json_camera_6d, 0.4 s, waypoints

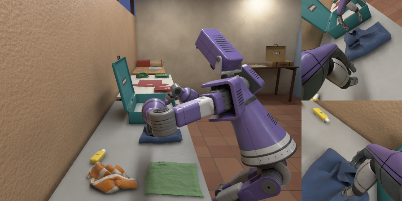R 70 119 1499, 2 96 28, -100 0 8, 63, tips 15 8 124, 21 86 125, 4 86 126, -13 87 122. L 19 185 1246, 2 96 28, 15 27 -95, 12, tips 15 -33 124, 21 -60 125, 4 -60 125, -13 -61 122. Base. Camera 683, -2 -96 -28
{"right": {"position": [0.070, 0.119, 1.499], "rotation": [-0.075, 0.280, -0.957, -0.997, 0.000, 0.078], "gripper": 0.063, "thumb": [0.015, 0.008, 0.124], "index": [0.021, 0.086, 0.125], "middle": [0.004, 0.086, 0.126], "ring": [-0.013, 0.087, 0.122]}, "left": {"position": [0.019, 0.185, 1.246], "rotation": [0.989, -0.063, 0.136, 0.148, 0.271, -0.951], "gripper": 0.012, "thumb": [0.015, -0.033, 0.124], "index": [0.021, -0.060, 0.125], "middle": [0.004, -0.060, 0.125], "ring": [-0.013, -0.061, 0.122]}, "base": [0.000, 0.000, 0.000]}

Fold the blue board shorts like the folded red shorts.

{"right": {"position": [0.070, 0.120, 1.499], "rotation": [-0.084, 0.278, -0.957, -0.996, -0.005, 0.086], "gripper": 0.063, "thumb": [0.015, 0.009, 0.124], "index": [0.021, 0.085, 0.125], "middle": [0.004, 0.086, 0.125], "ring": [-0.013, 0.086, 0.122]}, "left": {"position": [0.020, 0.184, 1.246], "rotation": [0.988, -0.064, 0.139, 0.152, 0.276, -0.949], "gripper": 0.012, "thumb": [0.015, -0.033, 0.124], "index": [0.021, -0.061, 0.125], "middle": [0.004, -0.060, 0.124], "ring": [-0.013, -0.062, 0.122]}, "base": [0.041, -0.060, 0.092]}
